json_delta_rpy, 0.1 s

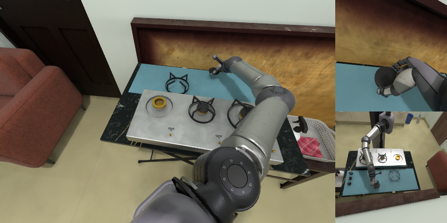R 431 -696 777, 50 11 -86, 21 -98 0, 39, tips 12 4 105, 12 74 105, 5 37 56, -8 34 50. Base. Head -40 55. Camera 105 -50 1295, 44 -37 -82, -64 -77 0

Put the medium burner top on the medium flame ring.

{"arm": {"position": {"x": -0.4, "y": 21.3, "z": 7.5}, "rotation": {"roll": 0.0, "pitch": 0.0, "yaw": 3.5}, "grip": 0.30}}
